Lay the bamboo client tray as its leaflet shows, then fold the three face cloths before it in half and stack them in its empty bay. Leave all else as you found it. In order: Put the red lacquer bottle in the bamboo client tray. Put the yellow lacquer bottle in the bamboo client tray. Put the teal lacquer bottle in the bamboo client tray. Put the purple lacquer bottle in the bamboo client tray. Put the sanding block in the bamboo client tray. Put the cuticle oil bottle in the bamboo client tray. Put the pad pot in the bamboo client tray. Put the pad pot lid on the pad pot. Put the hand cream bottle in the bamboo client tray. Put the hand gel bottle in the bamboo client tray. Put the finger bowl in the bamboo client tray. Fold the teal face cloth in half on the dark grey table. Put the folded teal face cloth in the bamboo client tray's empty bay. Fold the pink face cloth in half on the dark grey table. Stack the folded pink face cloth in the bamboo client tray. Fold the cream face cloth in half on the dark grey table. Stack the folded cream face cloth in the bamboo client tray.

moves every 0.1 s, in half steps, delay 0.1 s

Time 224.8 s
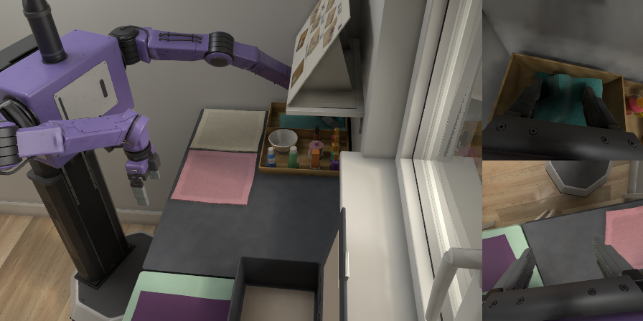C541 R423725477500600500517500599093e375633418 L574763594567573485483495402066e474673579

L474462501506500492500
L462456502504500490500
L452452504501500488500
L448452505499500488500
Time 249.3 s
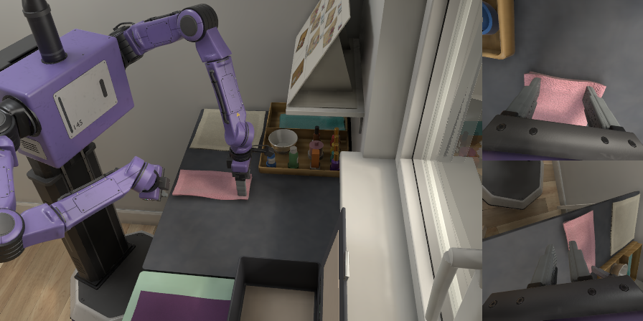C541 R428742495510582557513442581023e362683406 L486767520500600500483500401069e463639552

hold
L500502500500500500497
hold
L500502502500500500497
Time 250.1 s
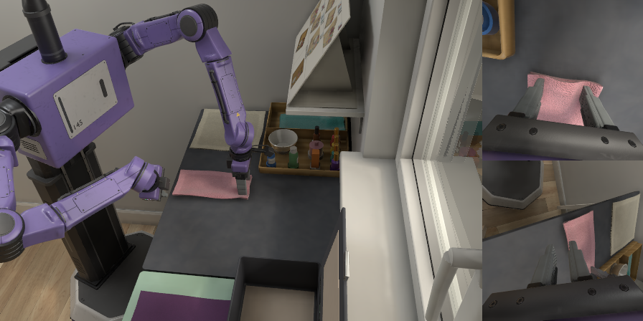C541 R428742495510582557513442581023e362683406 L486767520500600500483500401059e463639552

hold
L500502500500500500497
hold
L500502500500500500497
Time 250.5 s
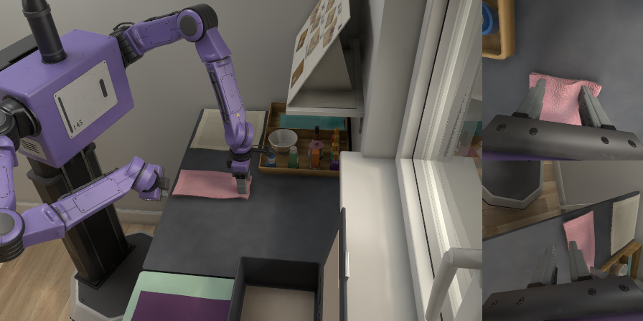C541 R428742495510582557513442581023e362683406 L486767520500600500483500401053e463639552

hold
L500502500500500500497
hold
L500502500500500502497
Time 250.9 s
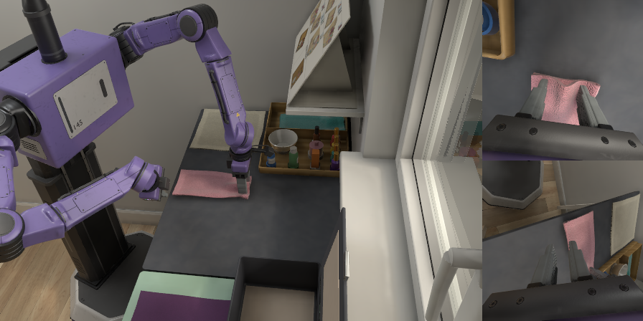C541 R428742495510582557513442581023e362683406 L486767520500600500483500401048e463639552

hold
L500502500500500500497
hold
L500502500500500500497
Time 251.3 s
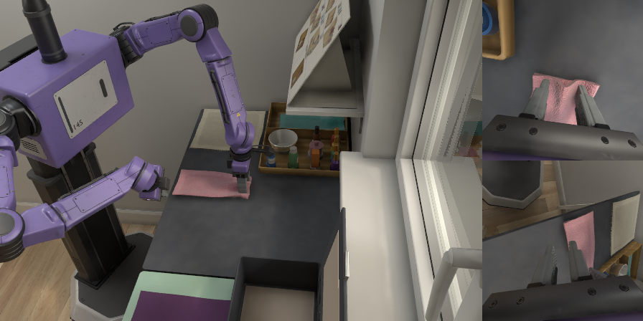C541 R428742495510582557513442581023e362683406 L487767520500600500483500401043e463639552

hold
L500502502500500500497
hold
L500502500500500500497
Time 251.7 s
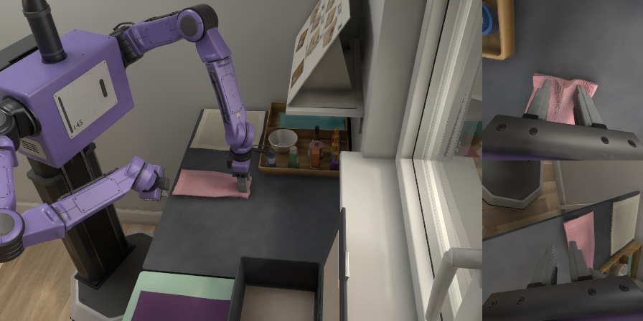C541 R428742495510582557513442581023e362683406 L487767520500600500483500401037e463639552

hold
L500502500500500500497
hold
L500502502500500500497
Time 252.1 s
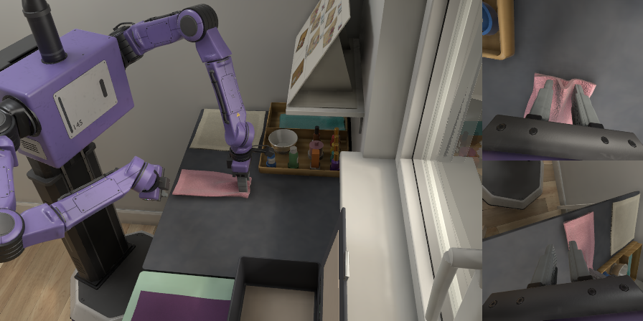C541 R428742495510582557513442581023e362683406 L487767520500600500483500401032e463639552

hold
L500502502500500500497
hold
L500502500500500500497
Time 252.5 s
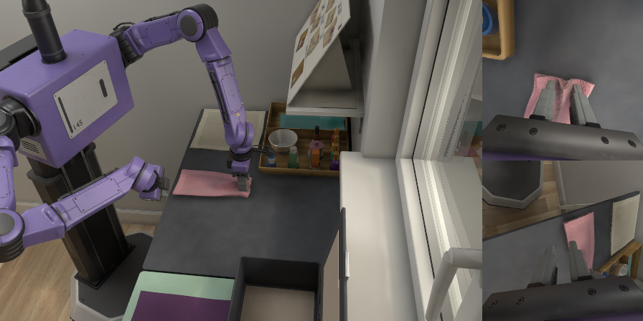C541 R428742495510582557513442581023e362683406 L487767520500600500483500401026e463639552

hold
L498502500500500500497
hold
L500502502500500500497
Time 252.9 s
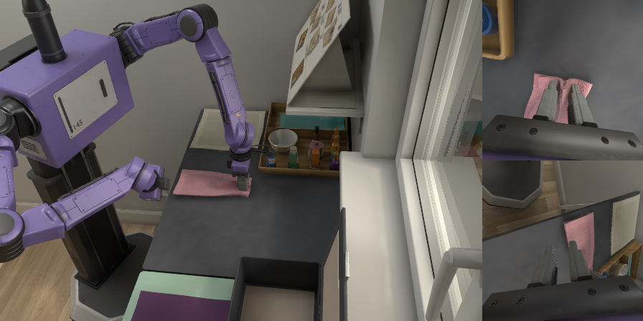C541 R428742495510582557513442581023e362683406 L486767520500600500483500401021e463639552

hold
L500502502500500502497
Le498500494
L500502500500498500497
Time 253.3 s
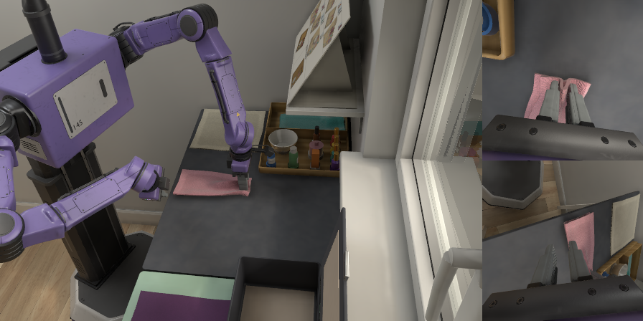C541 R428742495510582557513442581023e362683406 L487767520500600500483500401016e463639552

hold
L500502500500500500497
hold
L500502502500500500497
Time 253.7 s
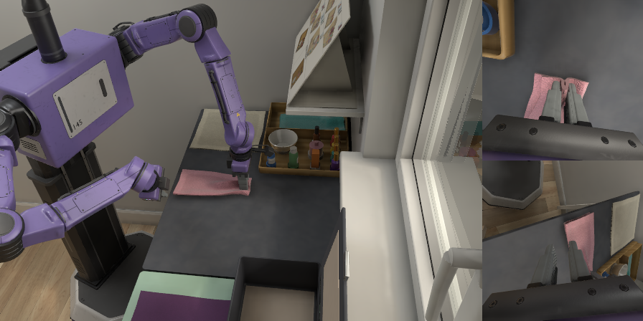C541 R428742495510582557513442581023e362683406 L486767520500600500483500401012e463638551

hold
hold
hold
hold
hold
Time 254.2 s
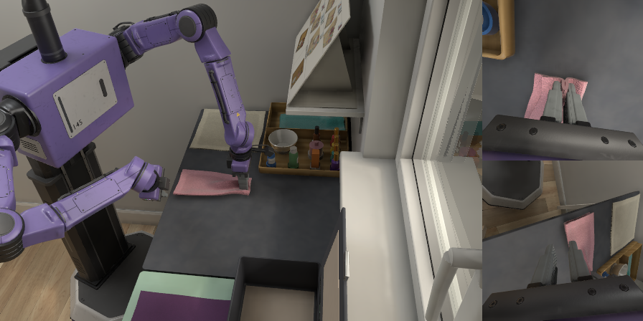C541 R428742495510582557513442581023e362683406 L487767520500600500483500401010e463638551

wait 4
L500500500500500500497
L500496500
L498488500
L498476502
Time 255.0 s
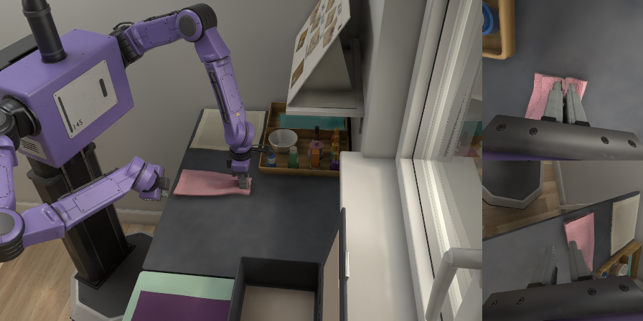C541 R428742495510582557513442581023e362683406 L486767520500600500483500401008e462638551

L496456502
L494442502
L494434502
L494436504
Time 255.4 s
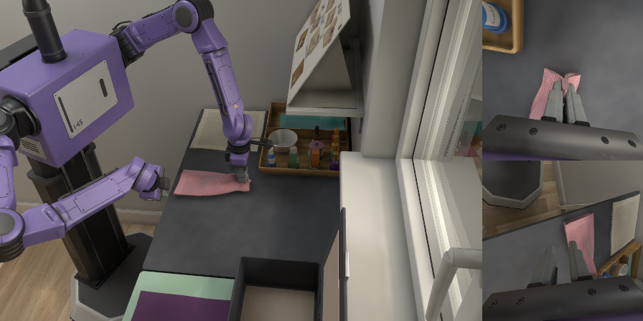C541 R428742495510582557513442581023e362683406 L486759520501600500483500401008e461632553

L496448504
L496462502
L498478502
hold
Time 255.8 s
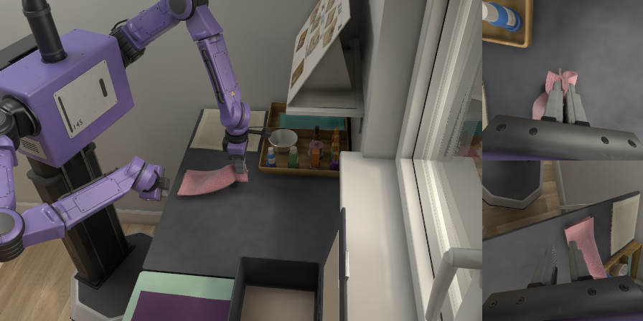C541 R428742495510582557513442581023e362683406 L485750521501600500483500401008e458625557

L500498500
hold
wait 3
L500482500500498502500
L500462502500496502500
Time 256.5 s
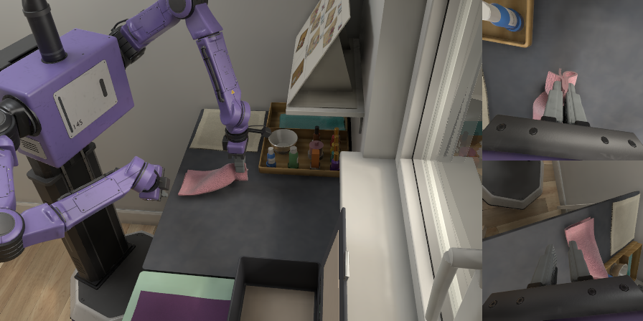C541 R428742495510582557513442581023e362683406 L485749521500600500483500401008e457624558

L500436502500494500500
L500416504500492500500
L500400504500492500500
L502390508500490500500
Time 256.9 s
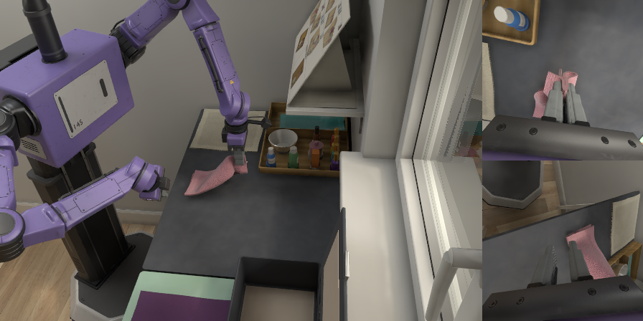C541 R428742495510582557513442581023e362683406 L485740521500600500487500401008e454618562

L505392520500488500500
L510398537502486500500
L519424565502484502500
L526448589500482502500
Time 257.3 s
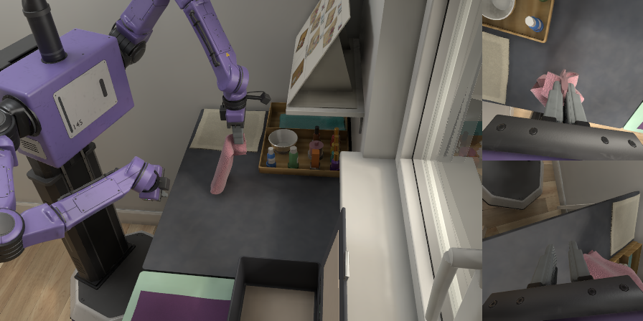C541 R428742495510582557513442581023e362683406 L486720524501600500493500400008e446608572

L531472610500482502500
L530484616500484500500e481490567
L528494618502486500500
L524498617502486500500
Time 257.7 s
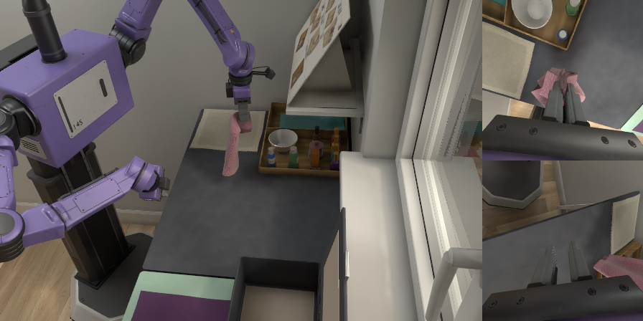C541 R428742495510582557513442581023e362683406 L491713542500600499504499400008e442605586

L520502617502488500500
L520506617502488500500
L518506613
L519504607502492500500
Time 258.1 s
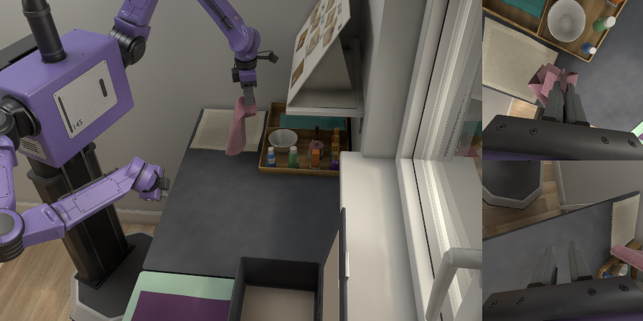C541 R428742495510582557513442581023e362683406 L495713562500600499511499401008e439605597

L517502603502494500500e484506537
L515502601502494500500e485498513
L515502601e488492497
L515502597502496500500e494494494
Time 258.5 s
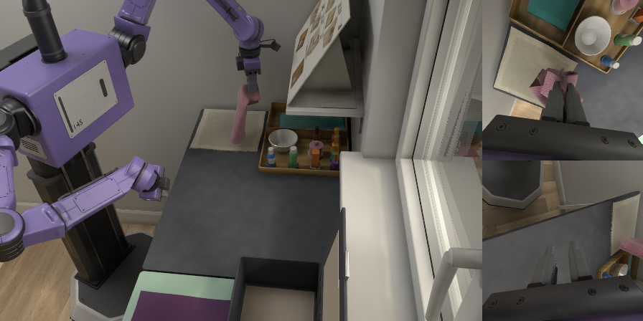C541 R428742495510582557513442581023e362683406 L498714582500600499515499401008e436607605

L514502587502496500500e498498498
L512502575e500502504
L509502559500496498500e502502504
L506502542
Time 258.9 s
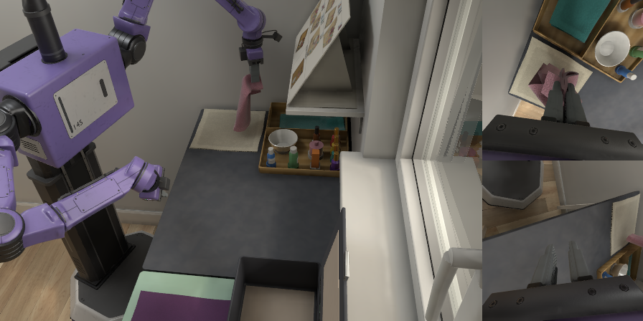C541 R428742495510582557513442581023e362683406 L500714598499600500517500401008e436606605

L503500524
hold
hold
hold
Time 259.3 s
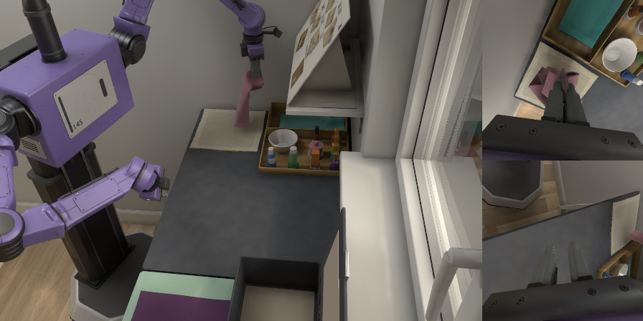C541 R428742495510582557513442581023e362683406 L501714603500600500518499402008e436607606

hold
hold
hold
hold
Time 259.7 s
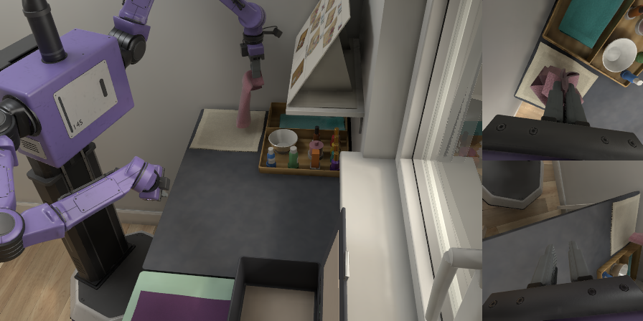C541 R428742495510582557513442581023e362683406 L501714603500600500518500402008e436607606

hold
hold
hold
hold
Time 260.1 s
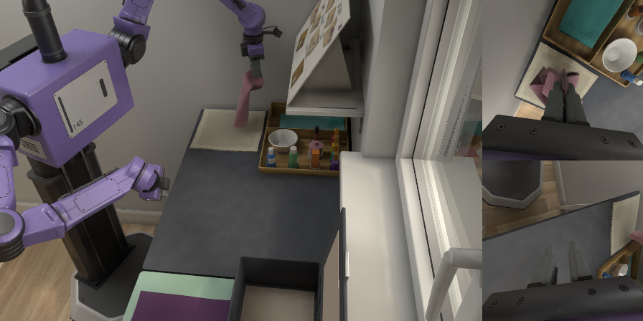C541 R428742495510582557513442581023e362683406 L501714603500600500518500402008e436607606

hold
hold
L504504498502500494500
L510508498503500488500
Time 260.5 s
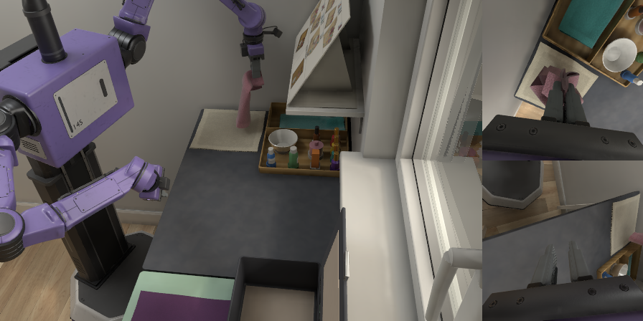C541 R428742495510582557513442581023e362683406 L501714603500600500518500402008e436607606

L516512497503502480500e497494488
L522514499503504474500e497492486
L526516497503504470500
L526518497504504468500
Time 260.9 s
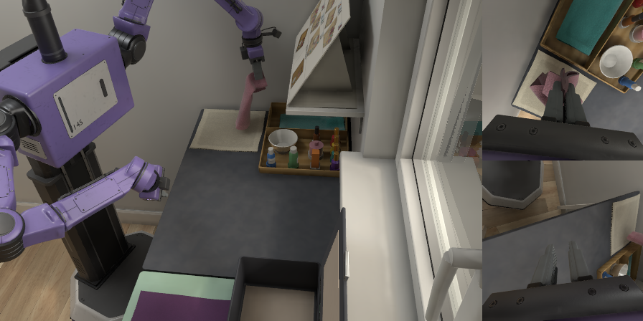C541 R428742495510582557513442581023e362683406 L504716603511599501516500401008e435606605

L526518497504504468500
L526518499506504468500
L528518499506504468500
L528518497504506468500
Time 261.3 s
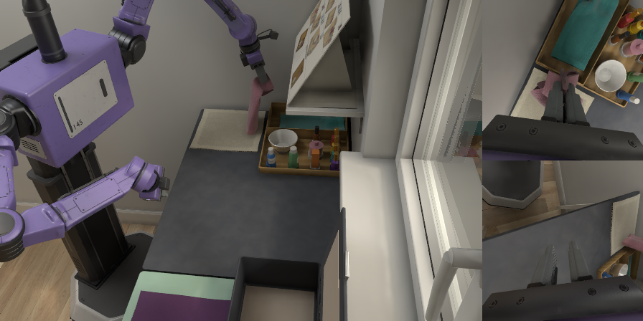C541 R428742495510582557513442581023e362683406 L509720603530595503513499401008e436605601

L530520495504506466500
L532520496504506466500e537512448
L534524496504508468500e548520428
R500500500 L538526494502508468500e558532417
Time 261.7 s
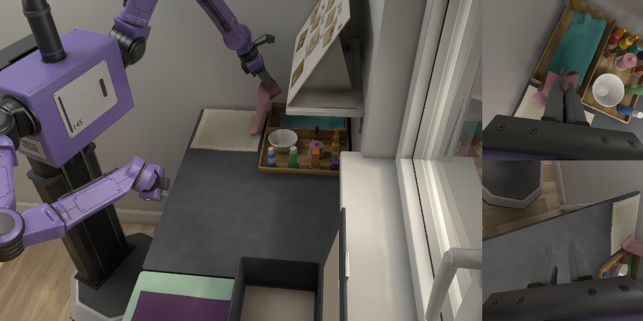C541 R428742495510582557513442581023e362683406 L514724602549587504510500400008e441606594

L542532492501510470500e567546409
L549536490501512470500e570562413
L555542491499514470500e574580420
L561546491500514468500e572596423
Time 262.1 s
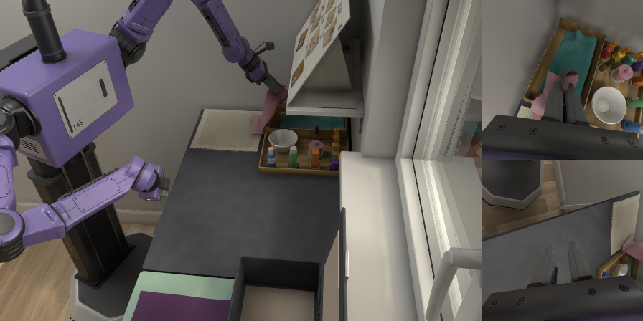C541 R428742495510582557513442581023e363683406 L522729601564577502504500400008e452613579

L565550489499516470500e568610429
L569550487499516472500e557618435
L573546488499514476500e545616444
L573542488499512482500e534600466
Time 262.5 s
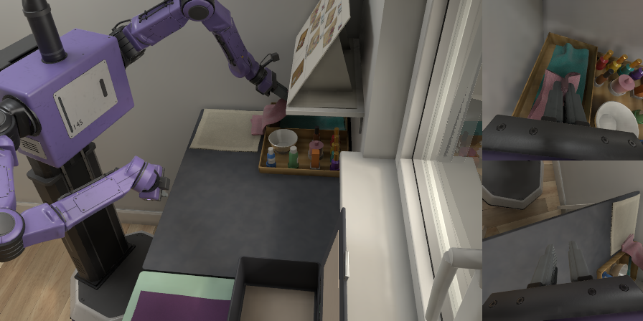C541 R428742495510582557513442581023e363683406 L533738599577564495495500400008e464632566

L573534488500510490500
L569526487500508494500
L559520491500506498500
L544514494
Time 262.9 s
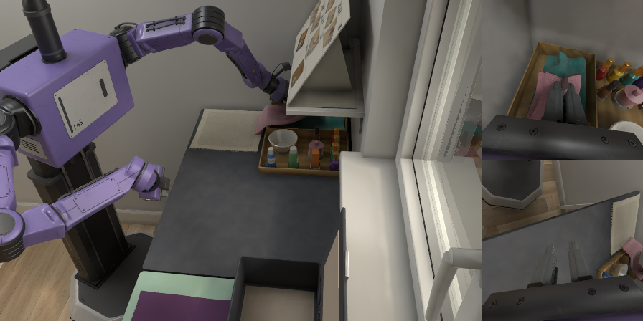C541 R428742495510582557513442581023e362683406 L546745597581558490488500401008e470647562

L526506497
L512502499500502500500
hold
hold
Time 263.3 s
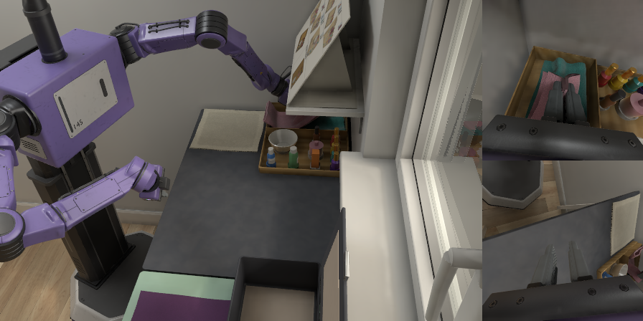C541 R428742495510582557513442581023e363683406 L552747596581558489486500401008e471650564

hold
hold
hold
L500498500500502498500
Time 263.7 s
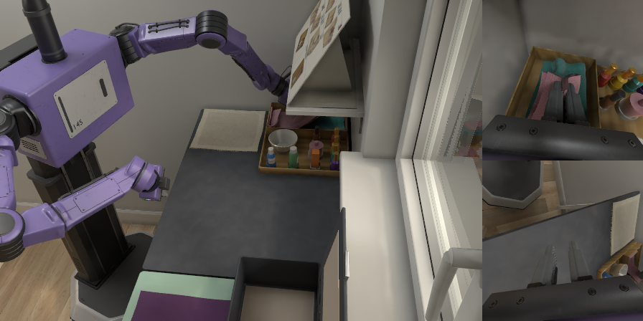C541 R428742495510582557513442581023e363683406 L552747596581558488486500401008e471650564

hold
hold
hold
hold
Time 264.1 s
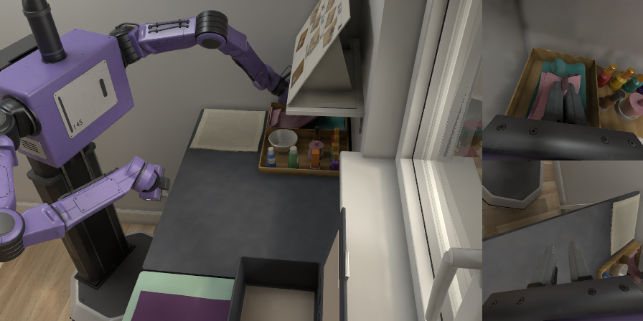C541 R428742495510582557513442581023e363683406 L552747596581557488485500401008e471650564

hold
hold
hold
hold
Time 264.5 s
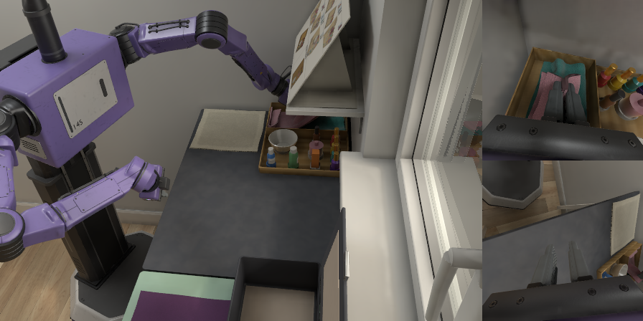C541 R428742495510582557513442581023e363683406 L552747596581557488485500401008e471650564

hold
hold
L514504497502502502500
L532510494502502504500
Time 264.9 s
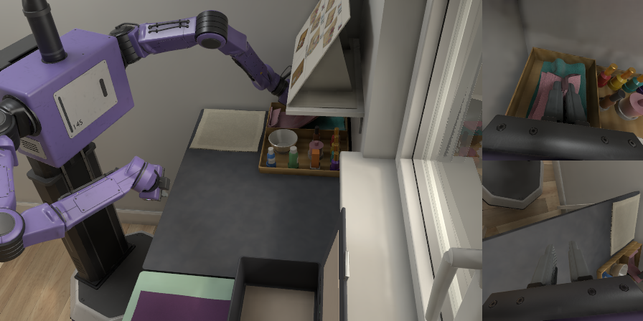C541 R428742495510582557513442581023e363683406 L552747596581557488485500401008e471650564

L551514490502502504500
L557518489502502506500
L559520489500502508500
L555524489502502508500e509532530
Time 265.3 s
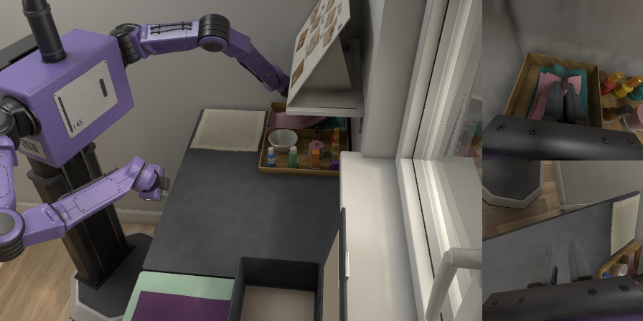C541 R428742495510582557513442581023e362683406 L561750594579560487484500401008e472654566

L546524492502502508500
L538526492502502510500
L532528494501502512500
L528528493503500512500
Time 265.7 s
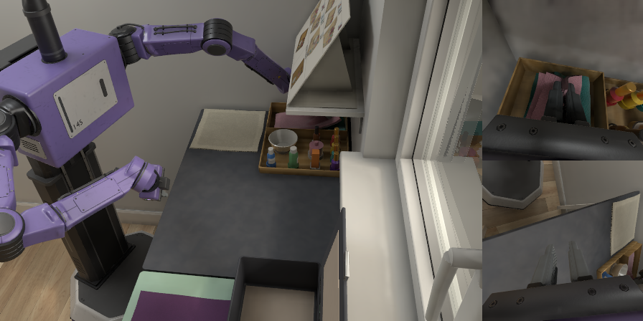C541 R428742495510582557513442581023e362683406 L569754593575565487483500401008e474660572

L524530493503500512500
L520526495502500510500
L514516499
hold
